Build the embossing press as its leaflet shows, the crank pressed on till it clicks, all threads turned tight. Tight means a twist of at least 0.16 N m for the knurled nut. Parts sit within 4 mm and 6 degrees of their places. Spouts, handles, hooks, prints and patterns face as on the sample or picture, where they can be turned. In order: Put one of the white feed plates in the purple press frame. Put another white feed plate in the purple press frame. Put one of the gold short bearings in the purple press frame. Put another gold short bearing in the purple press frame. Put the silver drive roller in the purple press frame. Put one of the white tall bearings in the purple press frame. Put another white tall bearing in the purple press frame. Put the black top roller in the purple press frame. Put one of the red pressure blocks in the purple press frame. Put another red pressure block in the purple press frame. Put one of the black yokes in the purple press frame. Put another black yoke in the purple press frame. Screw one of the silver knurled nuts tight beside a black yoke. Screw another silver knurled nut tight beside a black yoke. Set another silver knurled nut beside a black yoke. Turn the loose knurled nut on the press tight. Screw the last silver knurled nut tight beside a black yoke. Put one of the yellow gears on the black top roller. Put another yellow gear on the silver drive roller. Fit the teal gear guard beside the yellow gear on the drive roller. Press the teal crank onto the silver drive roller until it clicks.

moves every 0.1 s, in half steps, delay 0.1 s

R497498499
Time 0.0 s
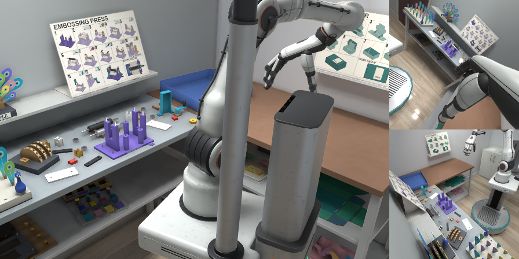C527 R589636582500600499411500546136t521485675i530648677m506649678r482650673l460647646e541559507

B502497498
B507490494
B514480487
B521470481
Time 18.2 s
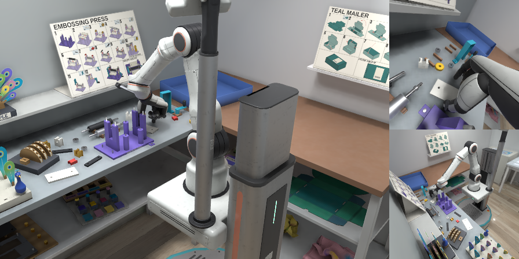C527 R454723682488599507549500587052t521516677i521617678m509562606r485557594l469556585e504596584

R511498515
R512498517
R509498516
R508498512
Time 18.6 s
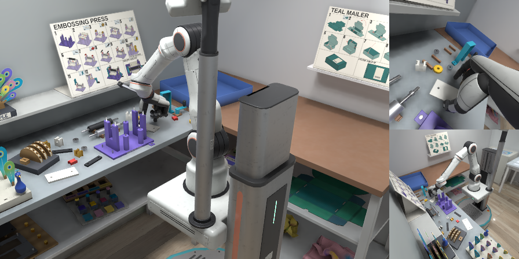C527 R456723686488599506548501588052t521516677i521617678m509562606r485557594l469556585e504596586

R505498506t500503500i500498500
R501498502t500506497i500492492
R496498495t500510489i500490488
R492498493t500504495i500495491
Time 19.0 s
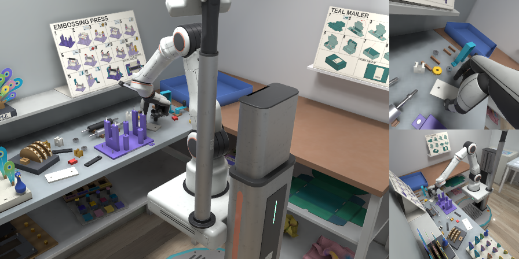C527 R457722687488599506548500588043t522521675i521610673m509562606r485557594l469556585e504596587

R492500493t500499500i500499496
R493500494t500500499
R495500494t499503494
R494498492t496503495
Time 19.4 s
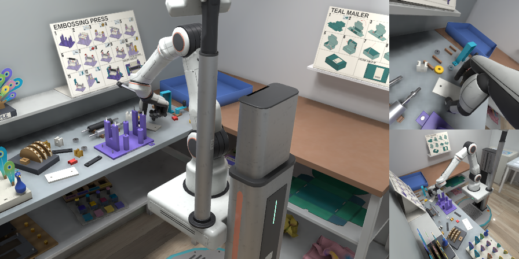C527 R455723686488599507548500588038t522524670i521607666m509562606r485557594l469556585e503597586

R492498493t500501497
hold
hold
hold
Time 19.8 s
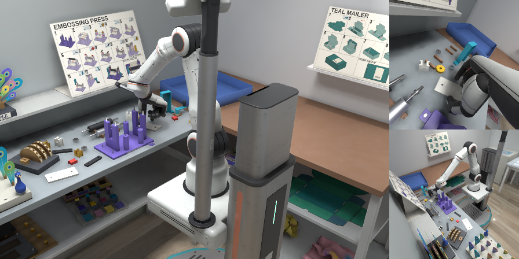C527 R454723685488599507548500588036t521527665i521607666m509562606r485557594l469556585e503597586

R502504499500498500500
R500508500500496500500
R501508502500494500500
R501508502
R503508501500496500500
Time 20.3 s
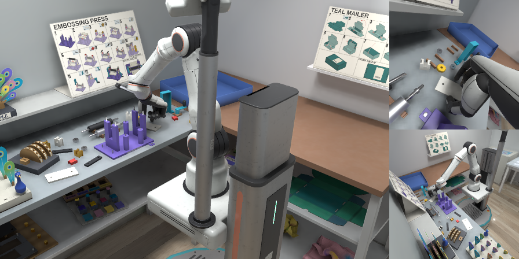C527 R453724685488599506546500589036t522526665i521607666m509562606r485557594l469556585e502597587

R501508502501496502500t500502497i500498497
R500506500t500503499i500496499m500500499r500500499l501500499
R500506500500498500500t501501497i501498497m500501500r501500500l501500500
R502506499t502506491i502494492
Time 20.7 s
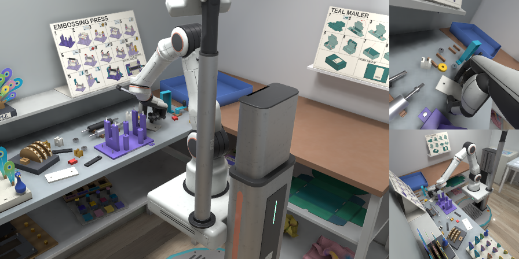C527 R453726685487599506544500590033t521528663i522604664m509562606r486557594l469556585e502597588

R502506499t502510491i502491492
Rt502510495i502491496r499500500
Rt499498503i500501500m500499500
Rt498502502i500496499m500499496r500500497l500500497
